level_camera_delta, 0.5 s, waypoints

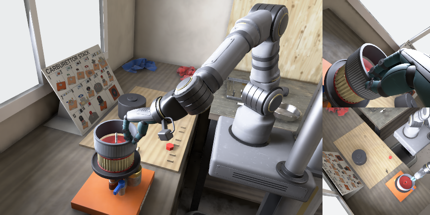R -39 375 483, -14 98 11, -88 -18 45, 0, tips 14 34 104, 21 47 106, 8 45 105. Base. Camera 1430, 4 49 87, 100 -9 0

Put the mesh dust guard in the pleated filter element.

R500513500501500501500t501520491i498492497m496487492 B500500500
